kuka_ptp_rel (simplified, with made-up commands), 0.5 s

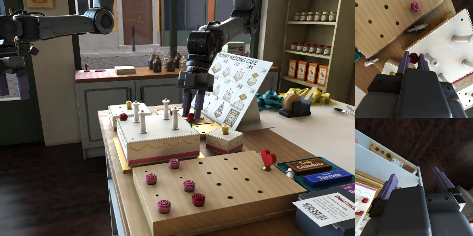R joints 14 3 11 78 -5 -93 -6, 508 -332 946, 0 0 -100, 0 -100 0, 94. L joints -26 1 -5 111 8 -69 -2, 336 231 912, 29 1 -96, 2 -100 0, 26. Torso joints 648. Base. Camera 1091 589 1182, -84 -45 -32, -47 88 0

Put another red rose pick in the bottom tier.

R: PTP_REL {A1 -0.08, A2 -0.03, A3 -0.01, A4 0.06, A5 0.00, A6 0.00, A7 0.01}
L: PTP_REL {A1 0.57, A2 -0.84, A3 1.00, A4 -4.36, A5 -1.27, A6 3.73, A7 0.07}
L: GRIP(0.0)
